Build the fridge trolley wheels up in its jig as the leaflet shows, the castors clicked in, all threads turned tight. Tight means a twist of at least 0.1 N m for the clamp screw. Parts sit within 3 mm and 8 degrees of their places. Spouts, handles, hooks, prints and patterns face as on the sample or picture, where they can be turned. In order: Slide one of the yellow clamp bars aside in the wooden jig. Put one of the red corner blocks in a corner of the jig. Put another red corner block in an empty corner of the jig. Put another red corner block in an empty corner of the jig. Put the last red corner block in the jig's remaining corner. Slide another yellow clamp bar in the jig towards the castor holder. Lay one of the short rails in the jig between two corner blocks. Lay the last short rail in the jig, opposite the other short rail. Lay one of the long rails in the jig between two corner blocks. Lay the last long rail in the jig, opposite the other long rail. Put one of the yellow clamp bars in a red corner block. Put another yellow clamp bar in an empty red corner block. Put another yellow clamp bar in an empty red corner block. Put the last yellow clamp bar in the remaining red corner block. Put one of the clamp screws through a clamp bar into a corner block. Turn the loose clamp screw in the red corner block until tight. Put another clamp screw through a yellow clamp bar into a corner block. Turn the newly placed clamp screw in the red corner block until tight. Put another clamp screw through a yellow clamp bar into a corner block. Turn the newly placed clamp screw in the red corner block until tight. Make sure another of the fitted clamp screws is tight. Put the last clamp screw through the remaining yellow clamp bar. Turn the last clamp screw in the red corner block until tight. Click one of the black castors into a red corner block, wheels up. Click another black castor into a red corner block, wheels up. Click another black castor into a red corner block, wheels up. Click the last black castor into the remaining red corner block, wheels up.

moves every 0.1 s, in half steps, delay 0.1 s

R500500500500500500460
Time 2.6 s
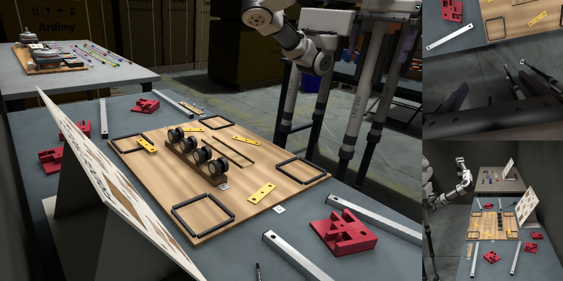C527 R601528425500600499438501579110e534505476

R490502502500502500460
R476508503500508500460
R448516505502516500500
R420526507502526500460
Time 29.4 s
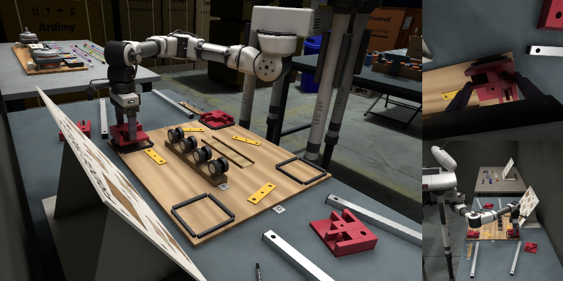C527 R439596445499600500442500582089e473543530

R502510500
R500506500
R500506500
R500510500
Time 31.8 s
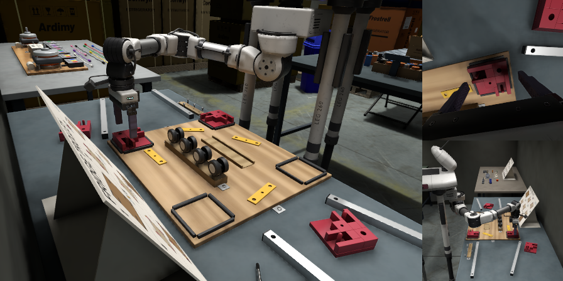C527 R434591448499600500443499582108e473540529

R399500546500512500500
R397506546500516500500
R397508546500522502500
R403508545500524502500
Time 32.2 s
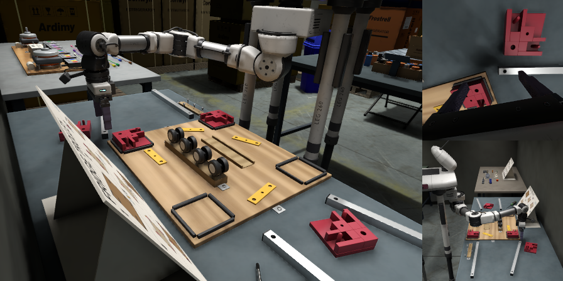C527 R413591457500600500451500587108e471541525

R410508540500524502500
R427508532500522502500
R449504521500516502500
R472502512500508502500
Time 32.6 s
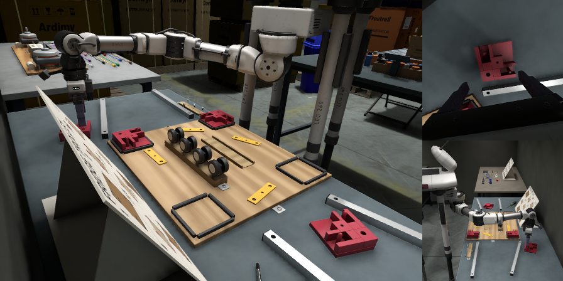C527 R396593465500600500466500594108e468541518

hold
hold
hold
R498500500
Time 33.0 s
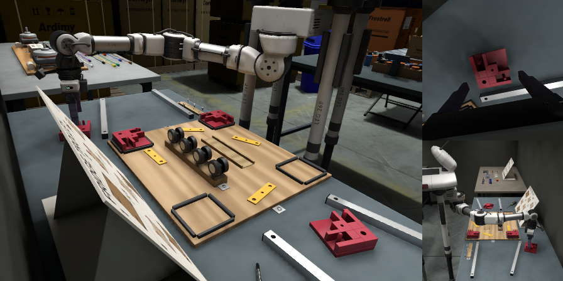C527 R394593466500600500468500595108e468541518

hold
hold
hold
R500514500500502500500
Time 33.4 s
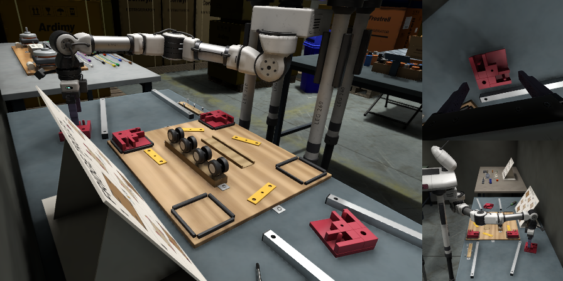C527 R394593466500600500468499595108e468541518

R498528498
R498540498
R500542500
R500538500
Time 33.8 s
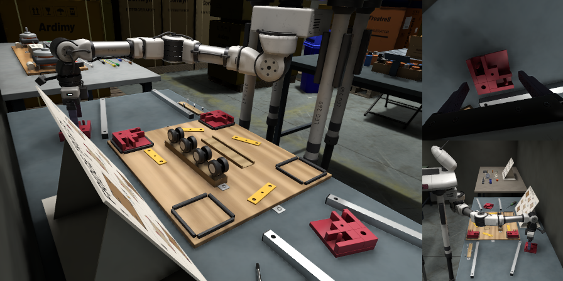C527 R393600466500600501469499595108e468545518

R500528500
R500516500
hold
hold
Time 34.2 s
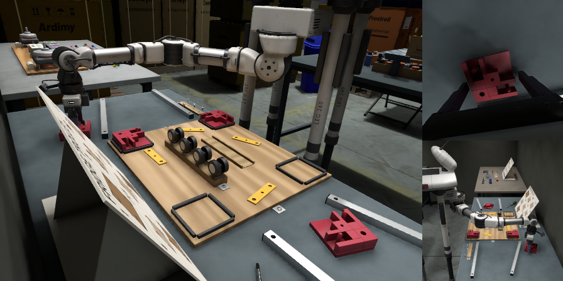C527 R393604466500600500469499595108e468547518

R500500500500500500460
R500500498500500500460
R500500500500500500460
hold
R500500500500500500460
R500500500500500500460
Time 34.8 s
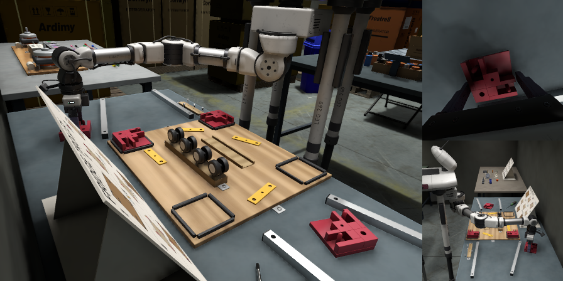C527 R393604466500600500469499595090e468547518

R500500500500500500490
R500500500500500500490
R500500500500500500490
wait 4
R500484498
R505464495500502500500
R524444477500510500500
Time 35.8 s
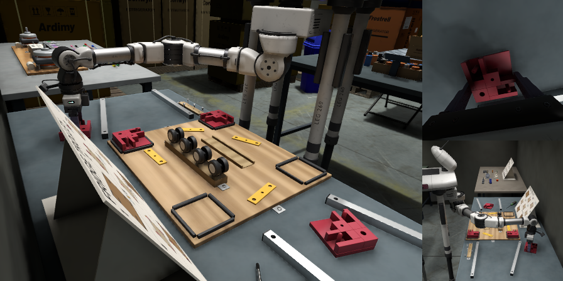C527 R393602466500600501469499595089e468545518

R546434457500518500500
R566440437500524500500
R580456426500528500500e503482503
R585470420500530498500e499490494
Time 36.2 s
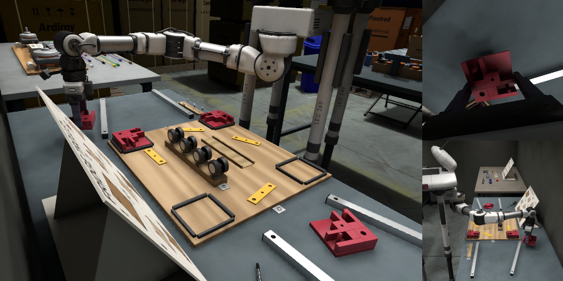C527 R404590456499600501483499599089e469539519

R587478418500532498500
R588484416500532498500
R590490415498532500500
R590494415498534500500
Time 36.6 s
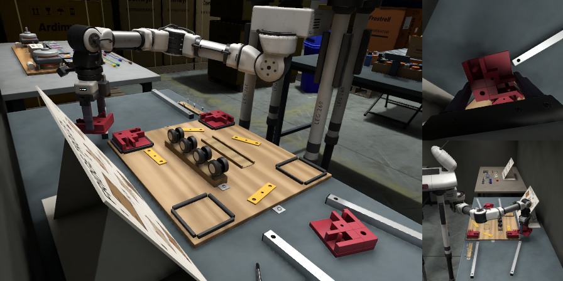C527 R423585438499600501506499600089e468536516

R588494416500534498500
R588494416500532498500
R588494416500532500500
R588494416498534500500
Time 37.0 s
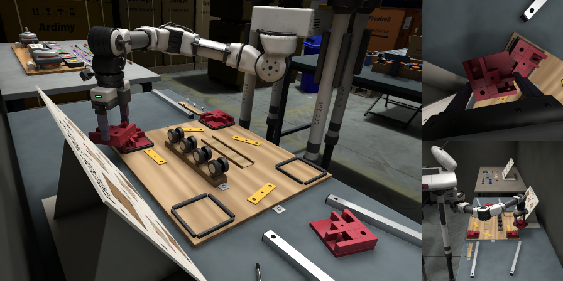C527 R442584420499600501530500595089e466534506

R588494416498534498500
R588494416500532498500
R588496416500532500500
R588498416500532500500
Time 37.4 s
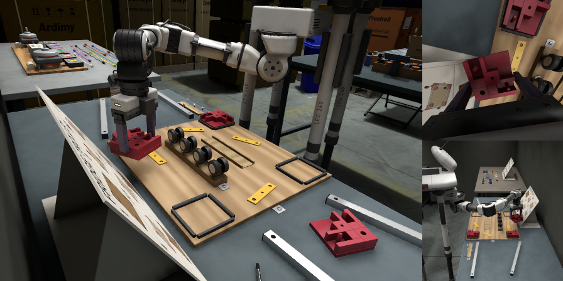C527 R461583402499600500552500585089e465531490

R589502418498534500500
R588506416498534500500e508502412
R587514418500532500500e513506407
R578528424500528500500
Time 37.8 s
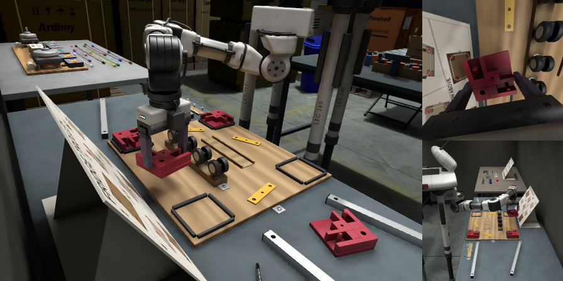C527 R481584384499600500571501570089e467530471

R568538436498524500500
R544540458498516498500
R521534481500508498500
R505520495
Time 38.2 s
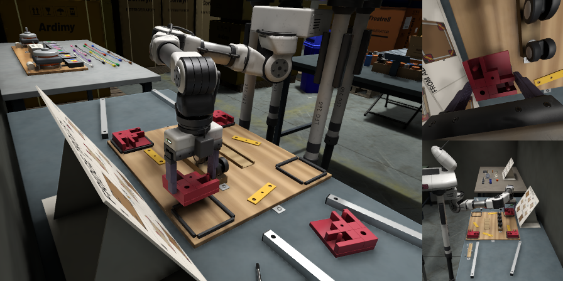C527 R493592373499600500581501558089e470533460

R502506498
hold
hold
hold
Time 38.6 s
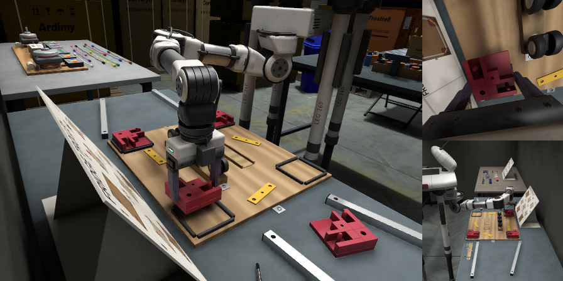C527 R493594372499600500581501558089e470534460

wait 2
R507498492500500502500
R514498481503500503500
R524500466505500503500
R526504460505500503500
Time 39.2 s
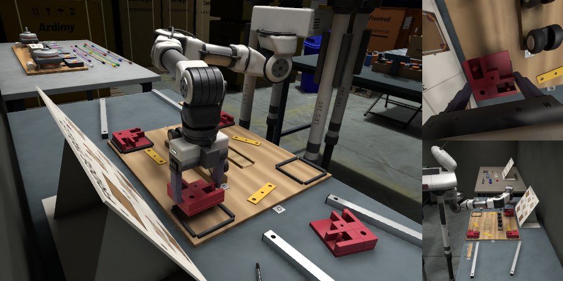C527 R496593368498600502581501558089e472533455

R520508471503500503500
R511512485
R503510495
R502508498
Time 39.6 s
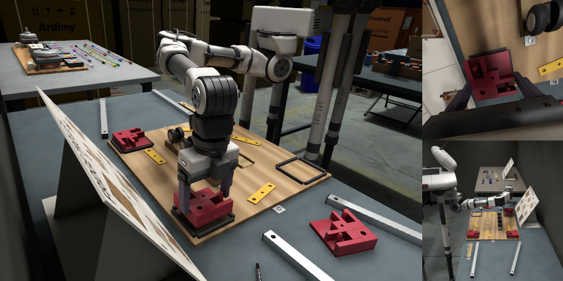C527 R499596364496600503581501558089e475534449

R500508500
R500508500
R500510500
R500512500
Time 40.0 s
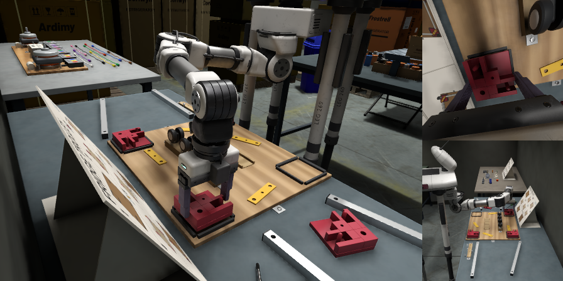C527 R499597364496600503581501558089e474535449

R500514500
R500514500
hold
R500504502
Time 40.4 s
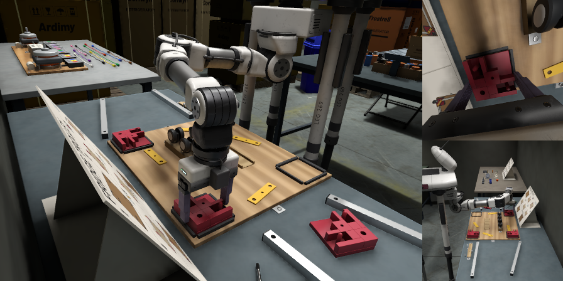C527 R499600364496600503581501558089e474536449

hold
hold
R500504500500500500513
hold
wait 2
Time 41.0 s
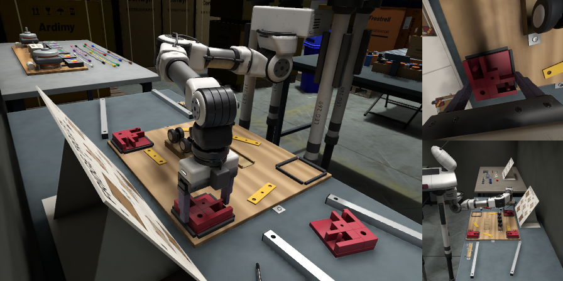C527 R499600364497600504581501558102e474536449

R500496500
R500484500
R504472499500500500506
R523466495500504500500
